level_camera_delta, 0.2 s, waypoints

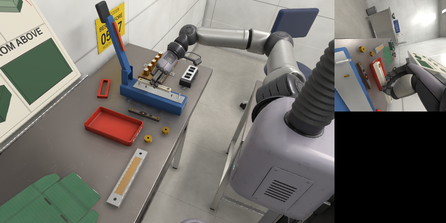R 12 534 694, -49 87 -9, -30 -27 -92, 8, tips 12 29 104, 21 51 105, 5 48 105, -9 36 47. Base. Camera 645, 7 69 72, 99 -10 0

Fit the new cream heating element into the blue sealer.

R521521529500500499492t502515494i498491497m500492496r500500500 B500500500
